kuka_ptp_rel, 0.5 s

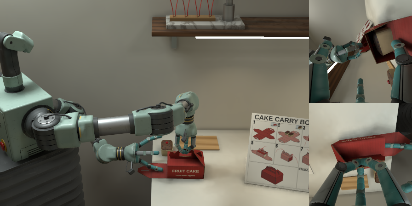R joints 95 37 -109 71 -108 90 84, 600 -294 116, 0 0 -100, -20 98 0, 0, tips 0 -5 146, 6 4 146, -10 7 145. L joints 53 4 -104 85 -43 -60 138, 516 -215 99, 71 -70 10, 1 -13 -99, 142, tips 0 87 145, 71 -41 147, -71 -41 146. Torso joints 437. Base. Camera -366 -1282 1102, 55 68 -48, 78 -63 0

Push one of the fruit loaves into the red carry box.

R: PTP_REL {A1 0.02, A2 0.04, A3 0.00, A4 0.09, A5 -0.02, A6 -0.01, A7 0.06}
R: GRIP(0.0)
L: PTP_REL {A1 0.51, A2 0.07, A3 -0.39, A4 -0.24, A5 -1.12, A6 0.54, A7 -0.30}
L: GRIP(141.6)
L: SET_thumb({thumb_x 0.0, thumb_y -3.9, thumb_z 2.1})
